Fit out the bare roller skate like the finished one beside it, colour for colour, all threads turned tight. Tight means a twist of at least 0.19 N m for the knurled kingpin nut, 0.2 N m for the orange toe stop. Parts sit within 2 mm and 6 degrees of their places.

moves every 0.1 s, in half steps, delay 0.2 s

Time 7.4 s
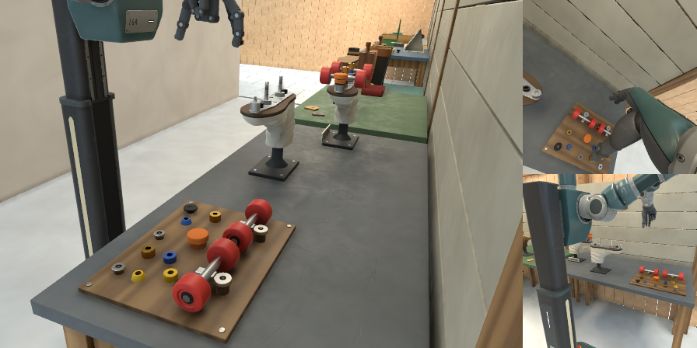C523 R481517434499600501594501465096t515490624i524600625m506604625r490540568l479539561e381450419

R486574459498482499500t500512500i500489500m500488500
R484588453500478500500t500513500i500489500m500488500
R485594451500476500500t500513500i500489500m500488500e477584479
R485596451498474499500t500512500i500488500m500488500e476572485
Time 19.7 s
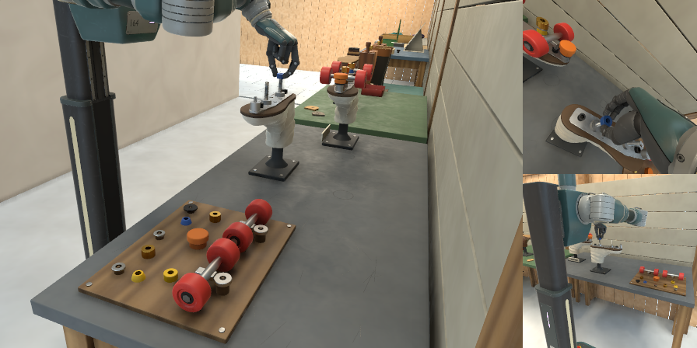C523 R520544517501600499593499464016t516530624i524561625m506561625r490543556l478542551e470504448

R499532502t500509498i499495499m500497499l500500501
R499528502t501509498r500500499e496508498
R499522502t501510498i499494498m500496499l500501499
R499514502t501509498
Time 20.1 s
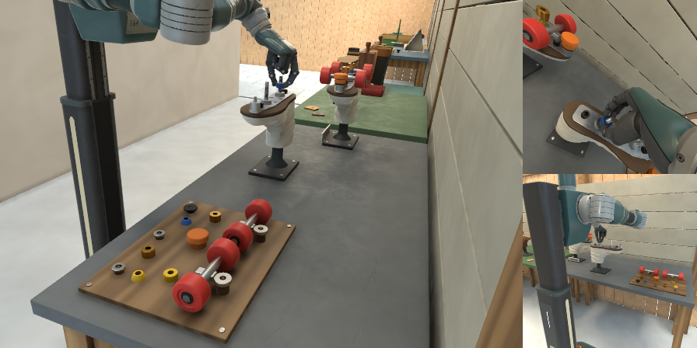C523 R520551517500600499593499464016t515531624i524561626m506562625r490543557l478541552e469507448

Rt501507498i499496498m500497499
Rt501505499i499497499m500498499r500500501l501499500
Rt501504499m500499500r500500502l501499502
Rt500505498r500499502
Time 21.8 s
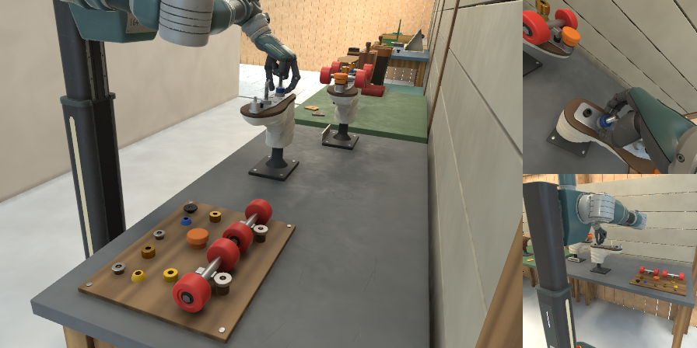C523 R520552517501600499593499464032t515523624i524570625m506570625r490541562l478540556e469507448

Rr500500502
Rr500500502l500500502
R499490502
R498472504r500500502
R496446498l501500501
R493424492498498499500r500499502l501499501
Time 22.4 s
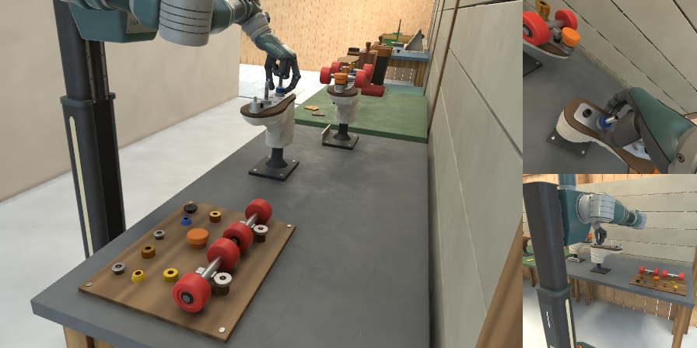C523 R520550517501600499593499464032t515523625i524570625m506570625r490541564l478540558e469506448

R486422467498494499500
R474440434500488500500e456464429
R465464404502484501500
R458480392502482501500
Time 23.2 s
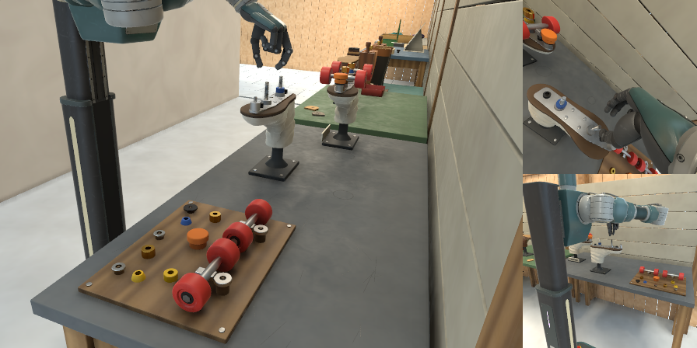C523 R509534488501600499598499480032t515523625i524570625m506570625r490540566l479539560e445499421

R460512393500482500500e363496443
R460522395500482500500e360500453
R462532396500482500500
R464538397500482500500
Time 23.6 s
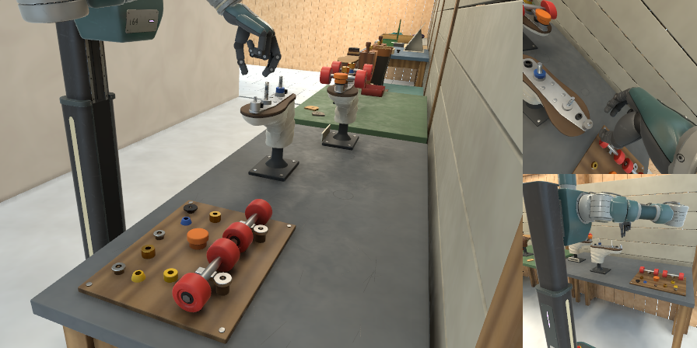C523 R501536466501600500600499493032t515523625i524570625m506570625r490540566l479539560e418498409

R464548402500482500500
R465554404500484500500
R467560408497484501500
R466564410497484501500
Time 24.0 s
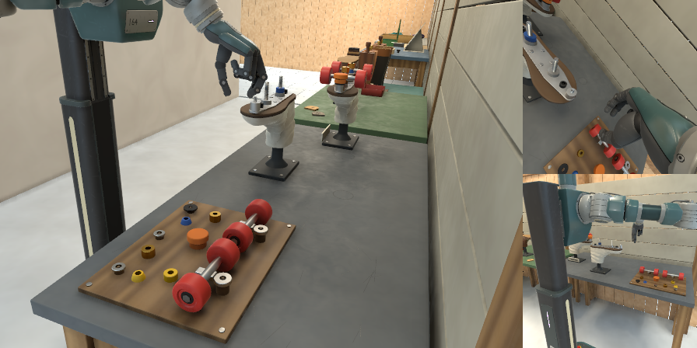C523 R493546446500600500600500505032t515523625i524570625m506570625r490540566l479539560e395498407

R467566412498484499500
R468566411500486500500
R468566411500486500500
R468566411498484499500
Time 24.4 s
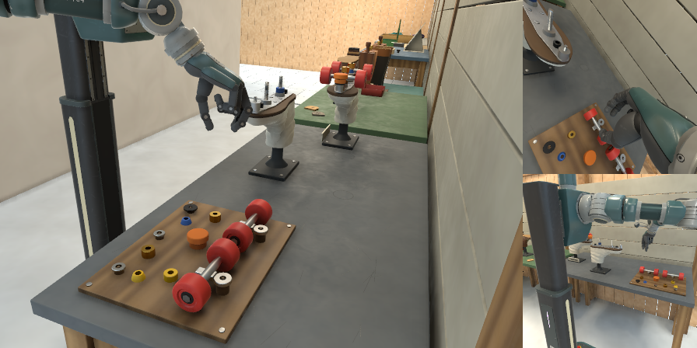C523 R487559427500600500599500516032t515523625i524570625m506570625r490540566l479539560e383497408

R466564410498484499500
R465564411498484499500
R467566412498484499500
R467566412497484501500
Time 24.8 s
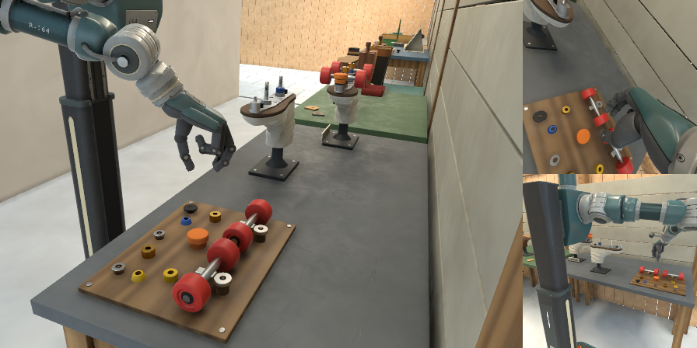C523 R480572409500600500597500526032t515523625i524570625m506570625r490540566l479539560e380497409

R469564413497484501500
R469560418498484499500
R475556432498486499500e535528498
R482552457500490500500
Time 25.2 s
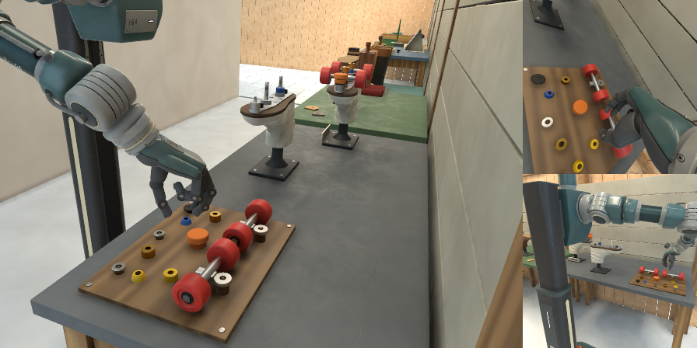C523 R473586391500600500593500536032t515523625i524570625m506570625r490540566l479539560e384502408

R492540480
R496528495
R499512502
R500504504
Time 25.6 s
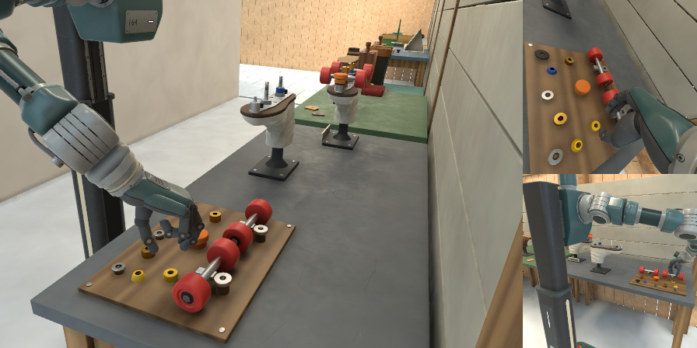C523 R471595384500600501591499540032t515523625i524570625m506570625r490540566l479539560e389506408

R499500502
hold
hold
hold
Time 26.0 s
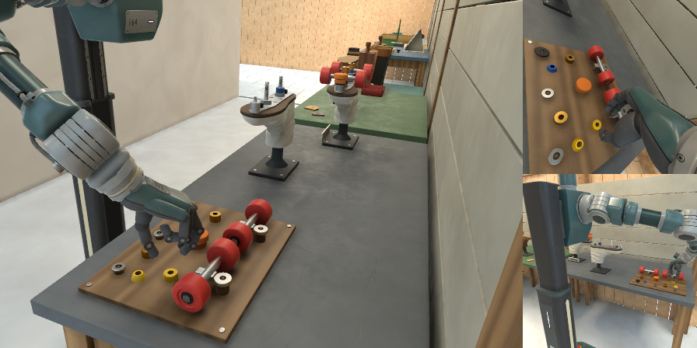C523 R471596384500600500592500540032t515523625i524570625m506570625r490540566l479539560e389507408

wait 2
R498512504
R500526504
R500536504
R501538503
R498536504
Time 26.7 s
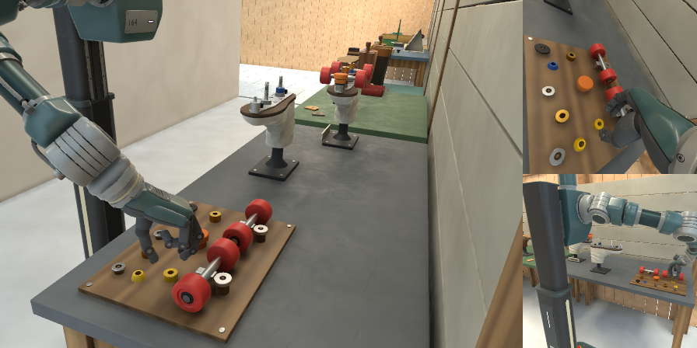C523 R471600385500600500592500540032t515523625i524570625m506570625r490540566l479539560e391509409

R496530503
R498520504
R499512502
R501506503
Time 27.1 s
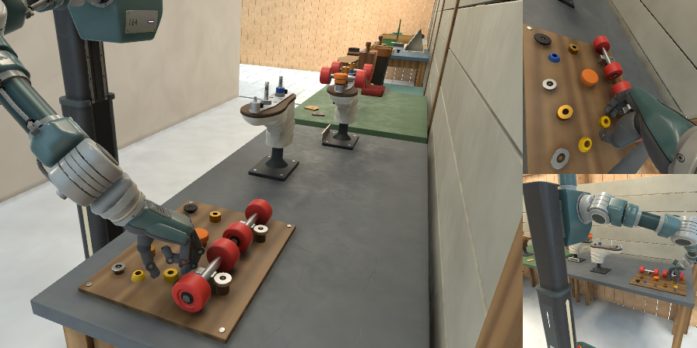C523 R471606385500600500592500540032t515523625i524570625m506570625r490540566l479539560e393513409

hold
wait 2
Rt500506500i500495500m500495500
hold
Ri500495500
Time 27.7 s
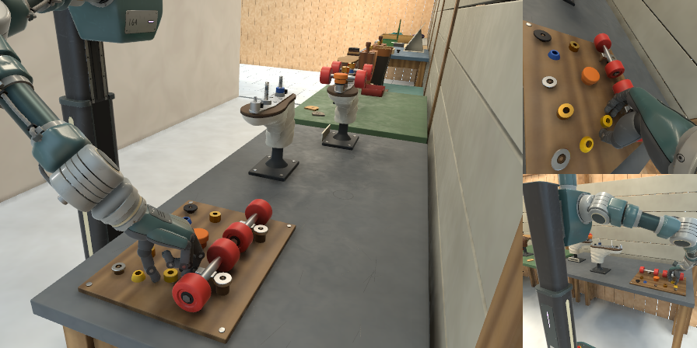C523 R471608385500600500592500540032t515523625i524570625m506570625r490540566l479539560e394514410

Rt500505500i500495500m500495500
Rt500505498i500498499m500498499r500500499
Rt502519494i499491497m500491497r500500498l500501498
Rt503530488i498486495m500486494r500500497l501500497
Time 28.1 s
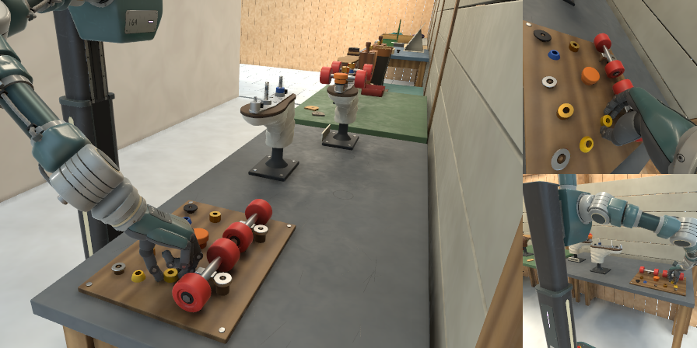C523 R471608385500600500592500540019t515530625i524564625m506564625r490540566l479539560e394514410

Rt504535484i497482494m499482492r500500497
R498494504t504534483i497481493m499482491r500500497l501500497
R498490504t503531485i497483493m499484492r500500497
R499484502t503526488i497485494m500486493r500500497l500500498
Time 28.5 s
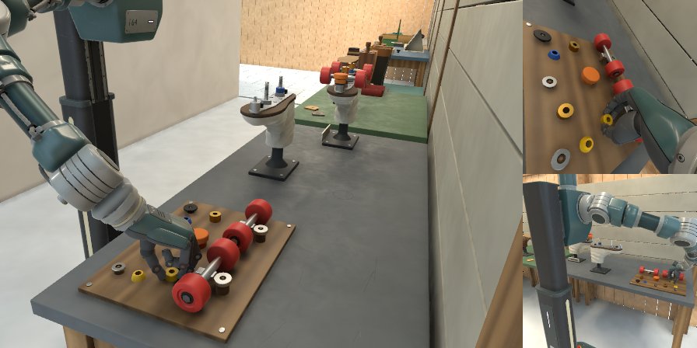C523 R471607385500600500592500540013t516534623i524563625m506562625r491540563l479539557e393514410

R499478502t502521491i497488496m500489495r500500497l500500498
R500464504t501517493i498491497m500491496l500500498
R500446509t501515495i499492498m500493497r499501497l500501498
R504430522498504499500t501513496l500501498
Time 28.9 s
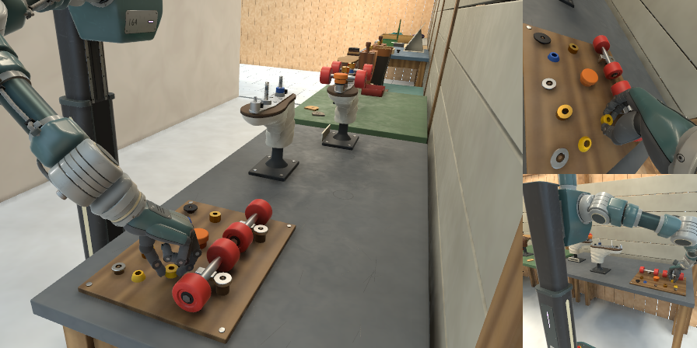C523 R471604385500600500591500540014t516534623i524562625m506562624r491540560l479539554e392511409

R512420545500508500500
R522416566500512500500i498493498r500501499l500501499
R525416577500516500500t501515495
R526418579500516500500t501517494i498492497r500502499l500501499
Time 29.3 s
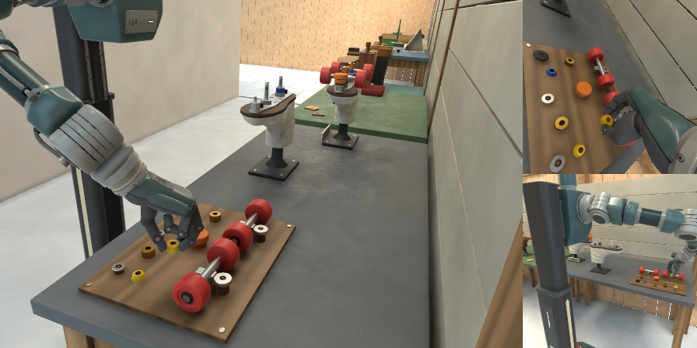C523 R473590390500600500593500537015t515532624i524562625m506562624r490540557l479540552e384503408

R524418578502516501500t501518494i499491497m500492497
R526418579502516501500t502520493i499490496m500491496
R525418581502516501500t502521492i499489496m500490496r500501499
R525418581500516500500
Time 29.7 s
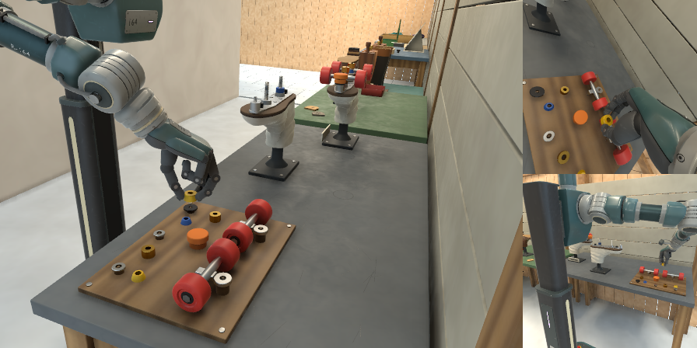C523 R478574405500600499596500527014t515533623i524562625m506562624r490542556l478541551e379497409

R524416578501516498500
R526418579501516498500
R526418579502516501500e524492493
R525420581502516501500
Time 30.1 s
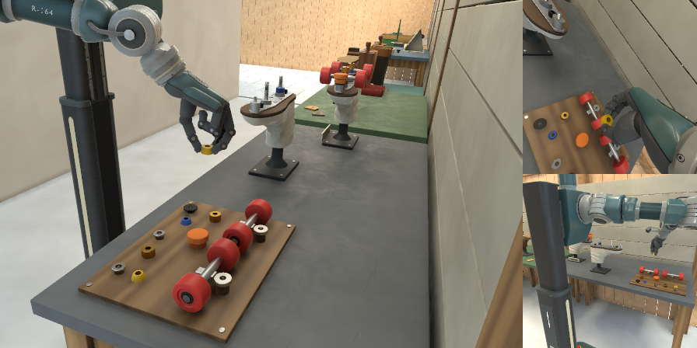C523 R484557420501600499599500516014t515533623i524562625m506562625r490543556l478541551e380495409

R525418581502518501500t502519493i498491497
R525426586502518501500
R529430590500518500500t502518494m500491496
R531442596500518500500
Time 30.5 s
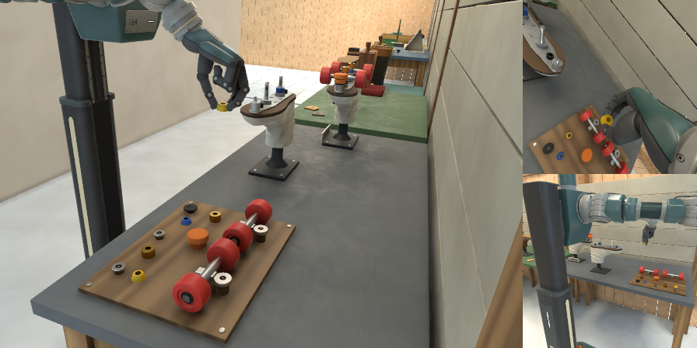C523 R489541436500600500600500504014t515533623i524562625m506562625r490543556l478541551e389495407

R532452601500520500500t502517494e601494502
R535466605502522501500
R535480609500522500500i498492497
R536492612500522500500
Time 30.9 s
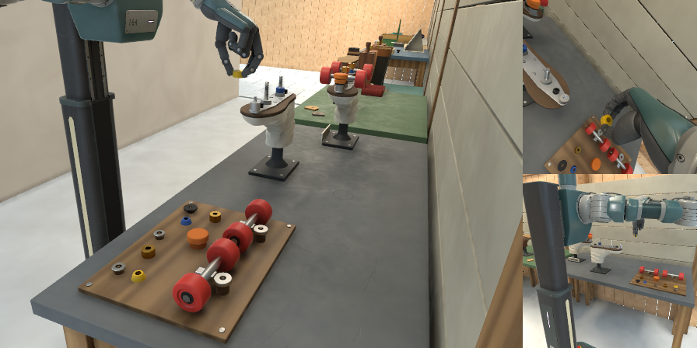C523 R496531454500600499600500491014t515533623i524562625m506562624r490543556l478541551e410494407

R536502612500522500500
R536506607502522501500t502519493i498490497
R533510604502522501500
R527512587500518500500t503520493m499490496
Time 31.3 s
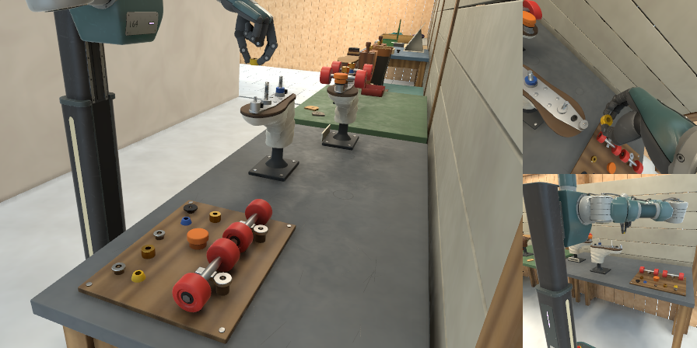C523 R504529476500600499597500476014t515533623i524562625m506562624r490543556l478541551e437494416

R518518564500512500500
R510522537501508498500
R502520517t502519493m500491496
R499512506
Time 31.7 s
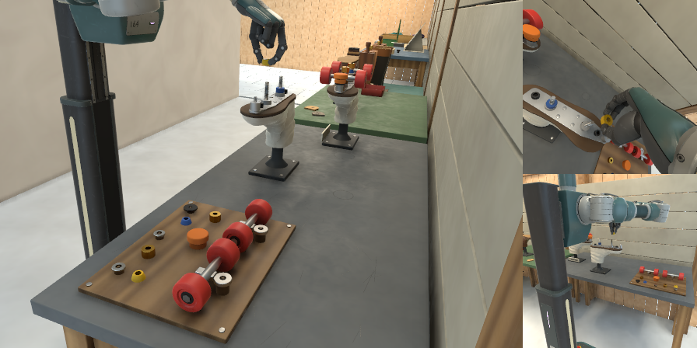C523 R510532491500600500594500465014t516533623i524562625m505562624r490543556l478541551e452496426

Rt501518494
hold
hold
Rt501517494i498491497m500492497
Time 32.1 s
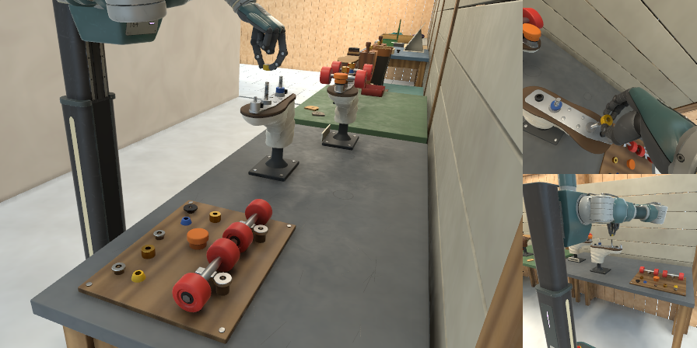C523 R510534492500600500593500464014t516533624i524562625m505562624r490543556l478541551e452497426

R499500502
hold
Ri499491497
hold
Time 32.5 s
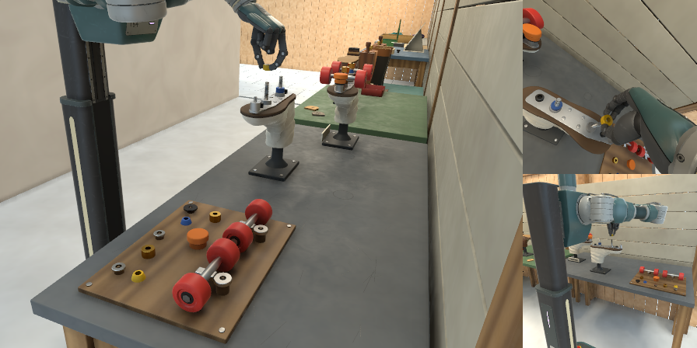C523 R510534492500600500593500464014t515533624i523562625m505562625r490543556l478541551e452497426

hold
R498510504498500499500
R496522503496500498500
R496530503496500498500
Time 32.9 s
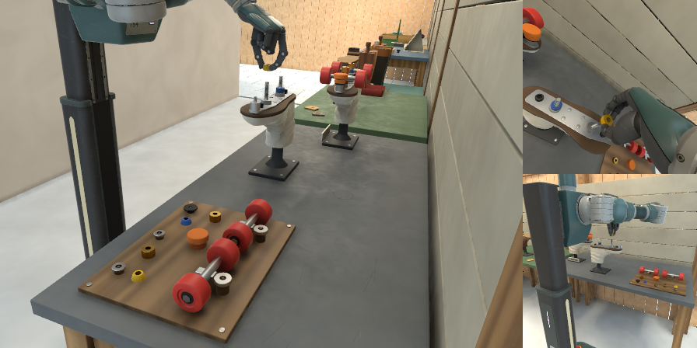C523 R510535492500600500593500464014t515533624i524562625m505562625r490543556l478541551e452497426

R498528504496500498500t501516494
R499522502
R499516502
R499512502t501517494m500492496
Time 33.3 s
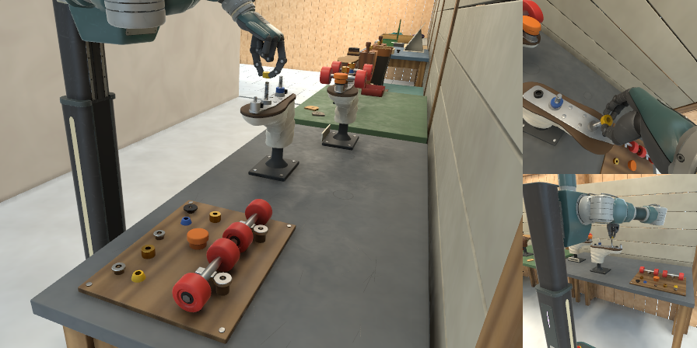C523 R510540492502600498593498464014t515533624i524562625m505562625r490543556l478541551e452500426

R498508504t501519494i498490497m500491496
R498504504t501521493i498488496m500489495
hold
Ri498489496m500490496
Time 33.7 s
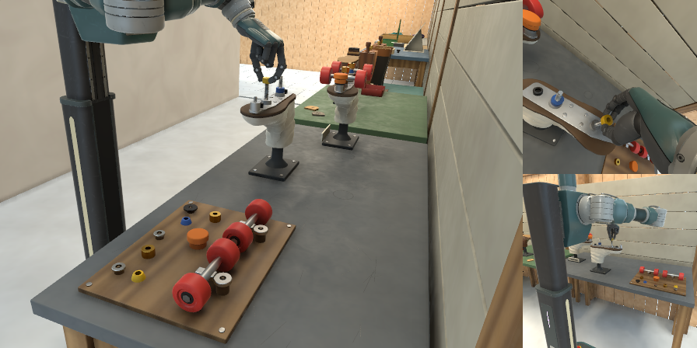C523 R510542492502600498593498464014t515533624i524562625m505562624r490543556l478541551e452501426

Rt502519493
Rt502517494i498490497m500491496
R499506502t502516495i499491497m500492497
R499516502
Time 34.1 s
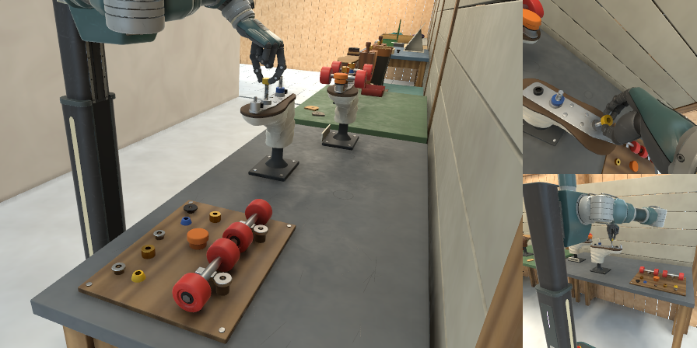C523 R510543492502600498593498464014t515533624i523562625m505562624r490543556l478541551e452502426

R499526502t501515495
R499530502i498492497
R499532502t501514496
R496530503m500493497
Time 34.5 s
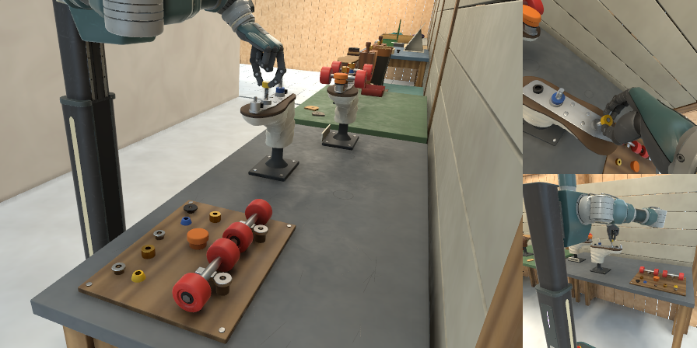C523 R510546492502600498593498464014t515532624i524562625m505562625r490543556l478541551e451504426

R496526503i499492498
R497518501t501515495e496502498
R499510502
hold
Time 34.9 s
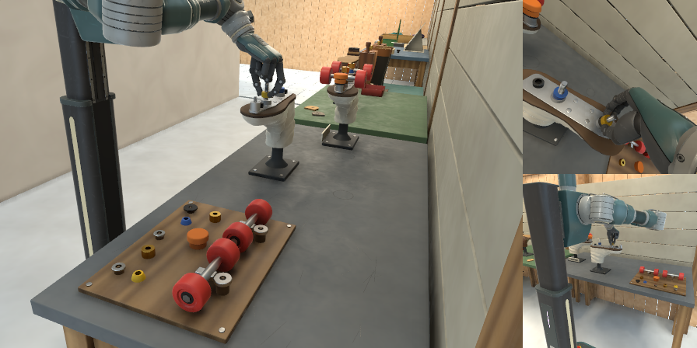C523 R510552492502600498593498464015t515532624i524562625m505562625r490543556l478541551e451507426

Rt501513496
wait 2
Rt500507498i499496499m500497499
Rt500501500i500501500m500499500
Rt500499500m500501500
Rt500499500i500502500m500502500
Rt500498500i500502500m500502500
Rt500497500i500503500m500503500
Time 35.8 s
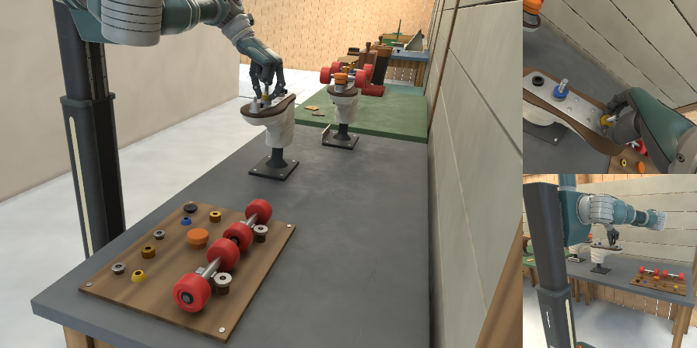C523 R510553492502600498593498464018t515530624i524564625m505564625r490543556l478541551e451506426

Rt500491500i500509500m500508500r500499504l500500502
Rt500486500i500513500m500514500l500499503
Rt500483500i500517500m501517500r500498507l501498506
Rt500482500i500517500m501518500l500499503
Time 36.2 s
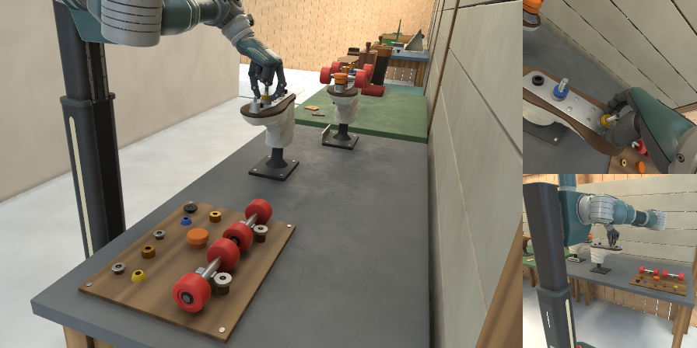C523 R510553492501600498593498464035t514522624i524572625m505572625r490542559l478541552e451506426

Rr500500504
Rm500506500r500500502l500500502
Rr500500502
hold
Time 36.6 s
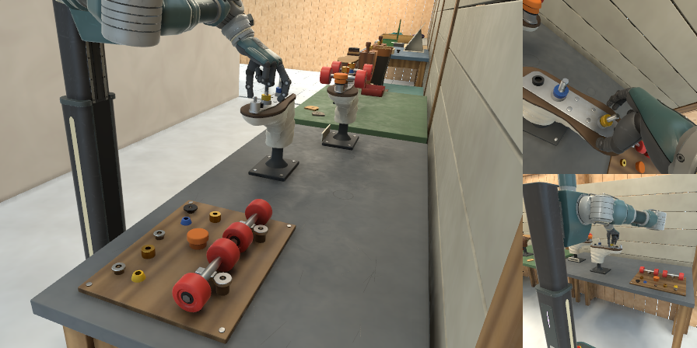C523 R510553492502600498593498464069t514505624i524589625m506589625r490541564l478540556e451506426

Rr500500502l500500502
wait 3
R498490504l501499501
R498472504
R498448499
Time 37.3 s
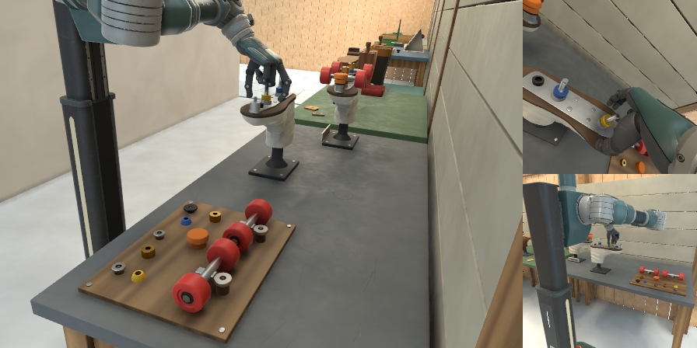C523 R510552492502600498593498464070t514504624i524589625m506589625r490541566l478539559e451506426

R498424490
R496420464
R495434432502500501500
R492462403e417476443
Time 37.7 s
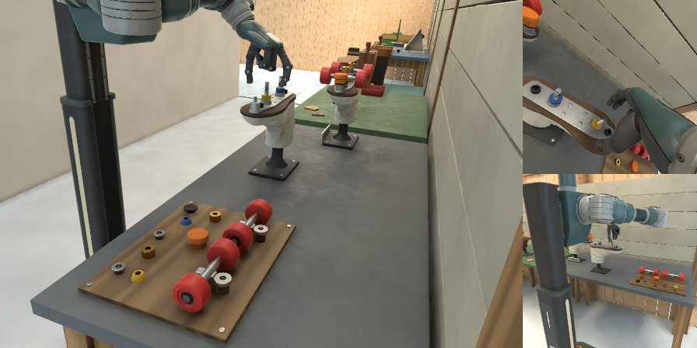C523 R510539489502600497593497464070t514504624i524589625m506589625r490541566l479539560e449500424

R494482388504500502500e402484441
R494508388
R494530395
R493556406499498502500
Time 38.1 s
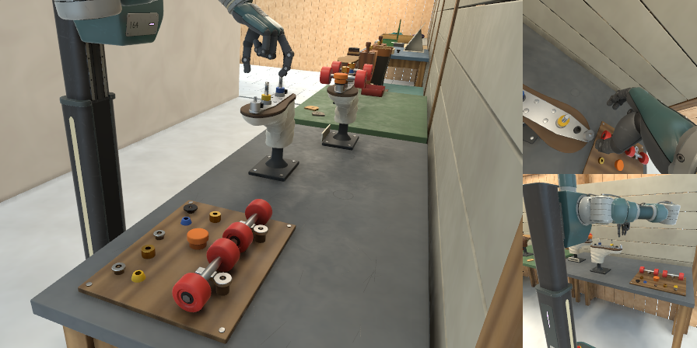C523 R508535468500600500593500464070t514504624i524589625m506589625r490541566l479539560e431497413

R495574416
R495586425
R495590427e446522492
R496590430e452516493
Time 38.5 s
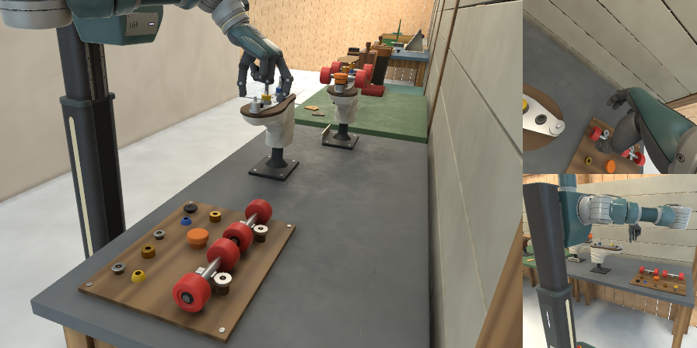C523 R507549450499600500594501465070t514504624i524589625m506589625r490541566l479539560e417502409

R496590430
R495592429
R495590427
R496588430
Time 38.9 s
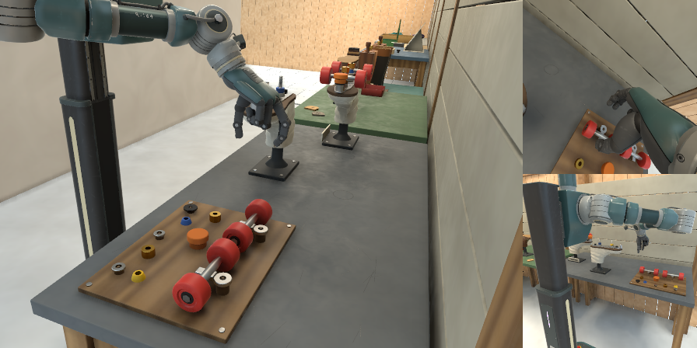C523 R506568435499600500594501465070t514504624i524589625m506589625r490541566l479539560e408506408

R496584435
R496576448
R495564466
R499546486e505512503
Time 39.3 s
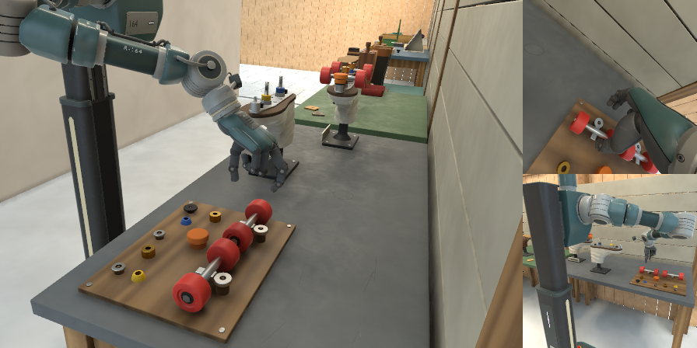C523 R505585421499600500594501465070t514504624i524589625m506589625r490541566l479539560e406510409

R500528496e508506502
R499512502
hold
R498500504
